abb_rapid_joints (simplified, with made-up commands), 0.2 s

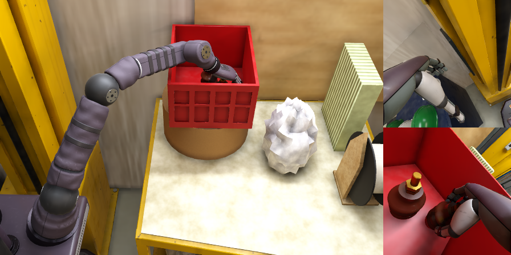R joints 3 31 -45 66 -16 45 39, 544 -711 1093, 0 0 -100, 35 -94 0, 61, tips 15 4 141, 22 79 141, 4 80 141, -13 71 136, -27 73 121. L joints -13 -22 17 81 -27 93 16, 326 290 1435, 0 0 -100, -100 0 0, 114, tips 15 24 137, 21 -109 141, 4 -109 141, -13 -110 136, -28 -111 118. Torso joints 508. Camera -610 -599 2116, 68 0 -73, 1 -100 1
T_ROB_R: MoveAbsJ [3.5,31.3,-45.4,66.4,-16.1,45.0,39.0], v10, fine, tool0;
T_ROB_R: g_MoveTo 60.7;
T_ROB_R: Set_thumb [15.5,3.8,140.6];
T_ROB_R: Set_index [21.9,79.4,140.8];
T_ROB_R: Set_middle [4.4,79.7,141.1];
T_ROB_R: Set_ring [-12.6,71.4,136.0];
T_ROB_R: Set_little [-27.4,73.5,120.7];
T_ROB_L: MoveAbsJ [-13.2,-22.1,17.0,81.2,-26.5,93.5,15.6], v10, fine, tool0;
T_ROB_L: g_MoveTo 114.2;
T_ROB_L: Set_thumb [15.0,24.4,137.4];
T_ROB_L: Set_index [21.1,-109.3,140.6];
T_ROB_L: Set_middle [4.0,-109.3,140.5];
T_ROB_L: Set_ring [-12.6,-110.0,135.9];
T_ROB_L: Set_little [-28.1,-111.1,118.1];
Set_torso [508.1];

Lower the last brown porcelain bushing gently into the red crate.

T_ROB_R: MoveAbsJ [3.5,31.6,-45.5,67.1,-16.0,44.2,39.3], v20, fine, tool0;
T_ROB_R: g_MoveTo 46.1;
T_ROB_R: Set_thumb [15.9,46.9,130.5];
T_ROB_R: Set_index [20.1,51.2,133.5];
T_ROB_R: Set_middle [5.0,61.7,135.4];
T_ROB_R: Set_ring [-12.1,68.1,135.3];
T_ROB_R: Set_little [-27.4,73.8,120.7];
